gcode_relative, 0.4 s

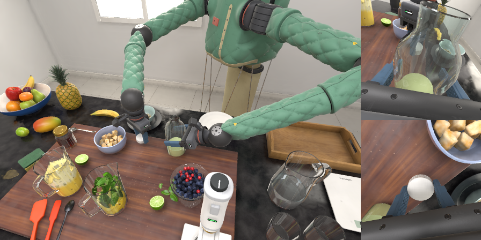R 830 329 89, -1 0 -100, 24 -97 0, 49. L 726 425 129, 58 -74 -35, -79 -62 0, 83. Camera 967 926 718, -36 -64 -67, -86 51 -2

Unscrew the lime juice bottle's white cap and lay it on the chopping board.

T1 G91 G1 X0.4 Y-1.2 Z-8.9 A0.2 B-0.1 C-0.9 S39.5
T2 G91 G1 X-0.4 Y0.5 Z0.1 A0.0 B0.0 C0.0 S72.5
